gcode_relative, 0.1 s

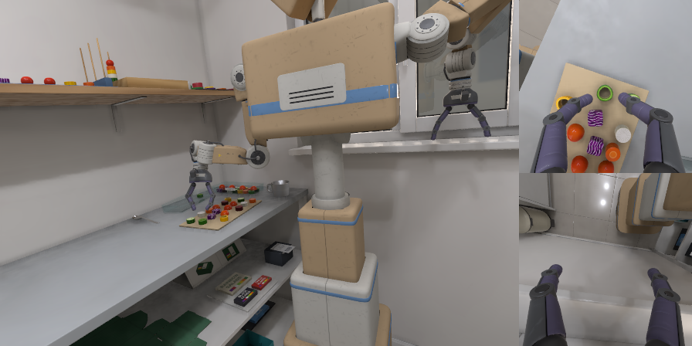R 248 -383 262, 0 0 -100, 0 100 0, 126, tips 0 -74 146, 0 74 147. L -91 495 77, -30 -7 -95, -37 93 5, 38, tips 0 28 146, 0 -27 147. Base. Camera -886 -244 381, 85 49 -18, 47 -87 -12

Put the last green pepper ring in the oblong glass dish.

T2 G91 G1 X0.2 Y0.5 Z-0.3 A0.0 B0.0 C0.0 S38.3
